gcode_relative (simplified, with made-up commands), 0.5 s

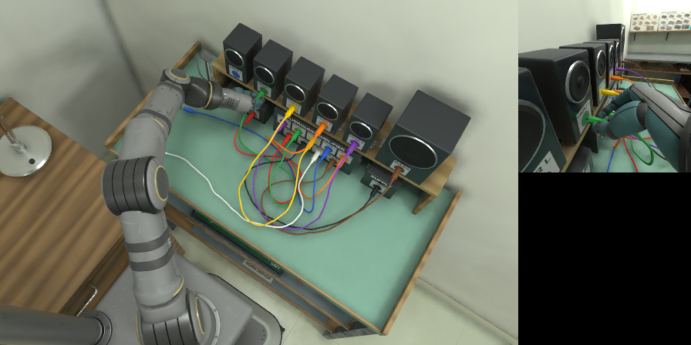R 576 169 177, 72 -8 -69, -5 -100 5, 1, tips 13 31 105, 13 52 105, 5 37 54. Base. Camera 111 -148 1062, 32 21 -92, 56 -83 0

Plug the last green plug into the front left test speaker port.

G91 G1 X3.5 Y-0.5 Z0.6 A0.0 B0.0 C0.0 S0.0
M100 (thumb) 1.0 6.5 -1.7
M100 (index) 0.6 -5.6 -1.5
M100 (middle) 0.1 0.9 -1.0
